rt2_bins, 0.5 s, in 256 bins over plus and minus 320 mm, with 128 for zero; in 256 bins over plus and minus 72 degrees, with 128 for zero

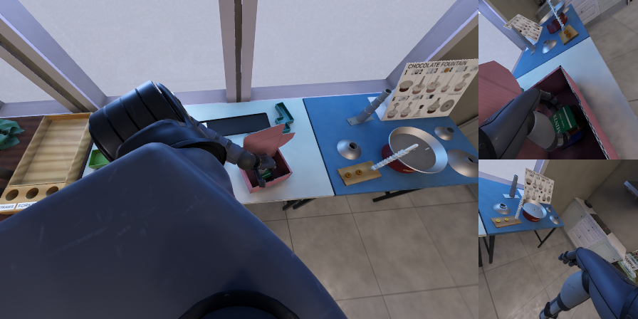R 378 -440 423, 0 0 -100, 100 0 0, 96, tips 15 -12 123, 21 106 124, 4 106 125, -13 107 122, -28 104 102. L 366 219 44, 0 0 -100, -98 18 0, 43, tips 15 -17 125, 24 -75 125, 6 -75 125, -10 -43 56, -22 -42 50. Base. Head 54 64. Camera 87 50 807, 26 35 -90, 81 -59 0

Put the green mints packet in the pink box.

0 128 128 128 128 128 128 0 128 128 128 128 128 128 128 128 128 128 128 128 128 128 128 126 129 159 128 128 128 108 128 131 128 128 126 128 128 125 128 128 129 129 128 128 129 128 128 128 128 128
